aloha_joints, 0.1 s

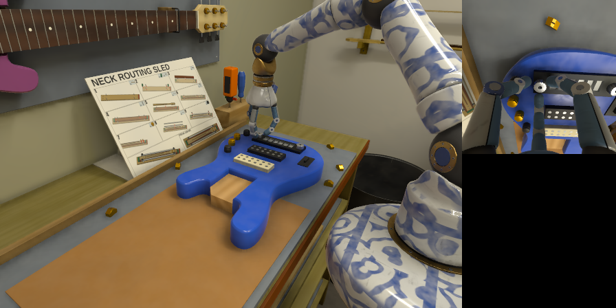R joints 47 48 35 78 -29 62 -161, 558 -244 84, 1 -1 -100, -90 44 -1, 30, tips 0 -23 146, 20 11 147, -20 12 147. Torso joints 594. Base. Camera 139 558 459, 49 -75 -45, -83 -56 3
[0.826, 0.841, 0.617, 1.367, -0.514, 1.082, -2.813, 0.21, 0.000, -0.023, 0.146, 0.020, 0.011, 0.147, -0.020, 0.012, 0.147, 0.594, 0.000, 0.000, 0.000]

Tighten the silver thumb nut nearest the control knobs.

[0.846, 0.856, 0.652, 1.370, -0.547, 1.084, -2.977, 0.21, 0.000, -0.023, 0.146, 0.019, 0.012, 0.146, -0.020, 0.012, 0.147, 0.594, 0.000, 0.000, 0.000]
